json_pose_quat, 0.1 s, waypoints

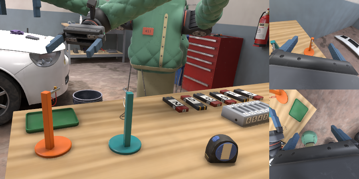R 806 -353 326, 0 0 -100, 0 -100 0, 110. L 897 -139 241, 94 -3 -34, -4 -100 0, 106. Camera 1415 145 340, -93 -18 -33, -22 97 6
{"right": {"position": [0.806, -0.353, 0.326], "rotation": [0.001, -1.000, 0.000, 0.001], "gripper": 0.110}, "left": {"position": [0.897, -0.139, 0.241], "rotation": [0.009, 0.819, -0.015, 0.573], "gripper": 0.106}}

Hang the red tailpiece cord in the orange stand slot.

{"right": {"position": [0.807, -0.352, 0.325], "rotation": [0.000, -1.000, 0.000, 0.001]}, "left": {"position": [0.875, -0.139, 0.262], "rotation": [0.010, 0.818, -0.013, 0.575], "gripper": 0.110}}
